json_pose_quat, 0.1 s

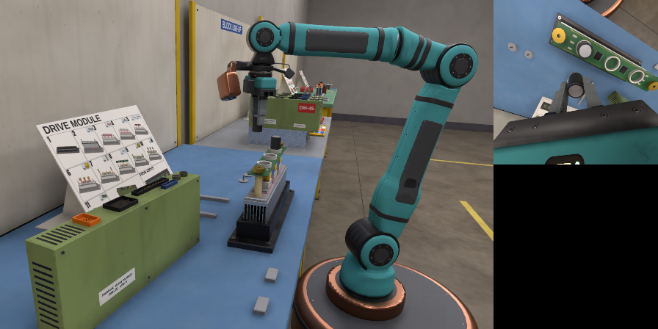R 445 110 263, 1 -1 -100, -57 82 -2, 28. Camera 297 1130 433, 16 -95 -28, -98 -18 4
{"arm": {"position": [0.445, 0.110, 0.263], "rotation": [0.003, -0.300, 0.954, -0.008], "gripper": 0.028}}

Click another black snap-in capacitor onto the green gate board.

{"arm": {"position": [0.407, 0.169, 0.260], "rotation": [0.001, -0.300, 0.954, -0.003], "gripper": 0.000}}
